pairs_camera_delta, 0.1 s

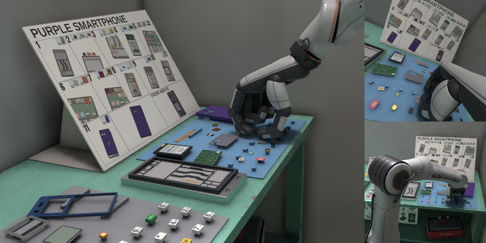R 162 37 963, -9 98 18, -75 -18 64, 3, tips 24 49 155, 25 85 157, 9 61 105, -14 57 94, -30 56 85. Base. Camera 1098, -5 -95 -30

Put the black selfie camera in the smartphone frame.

position x=+3 y=-24 z=-14 rotation rx=+0.0 ry=+0.0 rz=+0.0 thumb thumb_x=+0 thumb_y=+0 thumb_z=+0 index index_x=+1 index_y=+0 index_z=+0 middle middle_x=-1 middle_y=+0 middle_z=+0 ring ring_x=+0 ring_y=+0 ring_z=-1 little little_x=+0 little_y=+0 little_z=+0 | base forward=+0 left=+0 turn_left=+0.0
